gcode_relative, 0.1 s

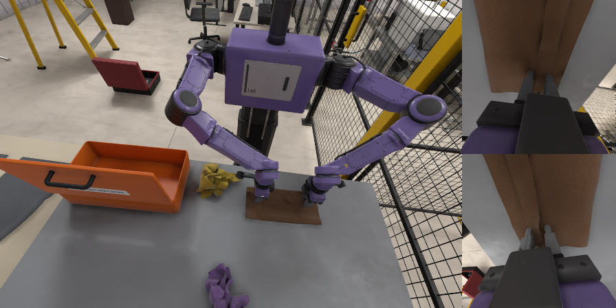R 416 27 865, -5 0 -100, 100 5 -5, 25. L 402 229 865, -4 0 -100, -100 -6 4, 25. Base. Camera 842 -62 1657, -62 -5 -78, -14 99 4

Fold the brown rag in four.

T1 G91 G1 X-1.7 Y-0.1 Z0.1 A-0.3 B-0.7 C-0.1 S31.3
T2 G91 G1 X-1.6 Y-0.8 Z0.0 A0.3 B-0.4 C0.0 S31.3
